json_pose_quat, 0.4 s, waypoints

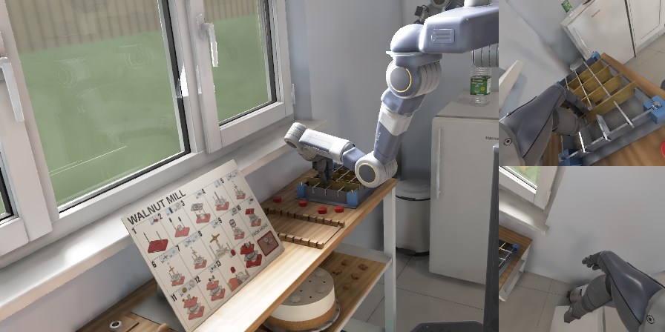R 460 -374 422, 0 0 -100, 100 0 0, 96, tips 15 -12 123, 21 106 124, 4 106 125, -13 107 122, -28 104 102. L 505 82 59, -3 -7 -100, -20 98 -6, 0, tips 16 -40 124, 24 -54 125, 6 -53 126, -10 -43 56, -22 -42 51. Base. Camera -590 1290 706, 74 -59 -33, -65 -75 -10
{"right": {"position": [0.460, -0.374, 0.422], "rotation": [0.002, -0.707, -0.707, 0.000], "gripper": 0.096, "thumb": [0.015, -0.012, 0.123], "index": [0.021, 0.106, 0.124], "middle": [0.004, 0.106, 0.125], "ring": [-0.013, 0.107, 0.122], "little": [-0.028, 0.104, 0.102]}, "left": {"position": [0.505, 0.082, 0.059], "rotation": [0.018, 0.103, -0.994, 0.033], "gripper": 0.000, "thumb": [0.016, -0.040, 0.124], "index": [0.024, -0.054, 0.125], "middle": [0.006, -0.053, 0.126], "ring": [-0.010, -0.043, 0.056], "little": [-0.022, -0.042, 0.051]}, "base": [0.000, 0.000, 0.000]}

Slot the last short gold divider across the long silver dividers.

{"right": {"rotation": [0.001, -0.707, -0.707, -0.001]}, "left": {"position": [0.506, 0.082, 0.049], "thumb": [0.016, -0.051, 0.120], "index": [0.023, -0.051, 0.124], "middle": [0.006, -0.048, 0.123], "little": [-0.021, -0.041, 0.051]}}
